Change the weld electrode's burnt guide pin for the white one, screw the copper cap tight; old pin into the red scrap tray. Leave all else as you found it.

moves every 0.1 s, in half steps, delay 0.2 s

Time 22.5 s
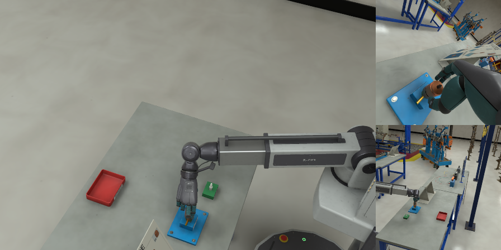C544 R533860504501600500487501401046t515517622i523578623m507578623r491531577l482532568e557806532

R500498502500612502500
R500498502500610504500
R500498502502604504500
R500498500502602502500
R498498500502602502500
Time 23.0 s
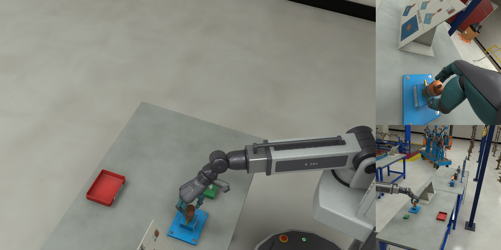C544 R533860504502600499408501460046t515517622i523578623m507578623r491531578l481532570e581806521

R498498502502604502500
R498498502502608502500
R496498502502610502500
R496498502504610500500
R498498502504612498500t500501500i500498500m500498500
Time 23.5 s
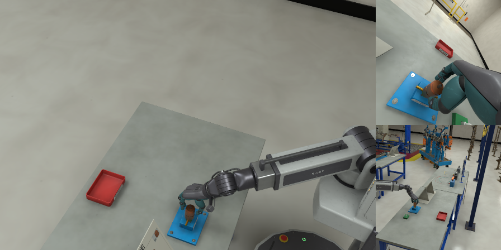C544 R533860504501600498415502553046t515517622i523578623m507578623r491531578l481532570e582805500

R498500502502612498500t500504500i500495500m500495500
R498500502502610498500t500508500i500494500
R498500502502606498500t500509500i500493500m500495500
R498500502502598498500t500503500i500494500m500495500
R498498504500576496500t500499500i500498500m500499500
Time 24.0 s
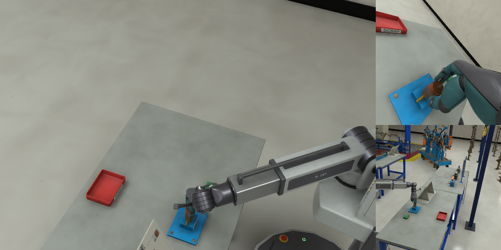C544 R533860504499600499502501600038t515521622i523574623m507574623r491531578l481532570e560806485

R500498504500550496500t502517495i499490498m499491497r500499497l501500499
R500498502500510498500t505534486i498481495m499483493r500499496l502499496
R500500502500472498500t506540481i497478494m499480492r500499496
R500498502500436500500t505537483i497479494m499482493r500499496l502500496
R498498502500412500500i497478494r500499496l502500496
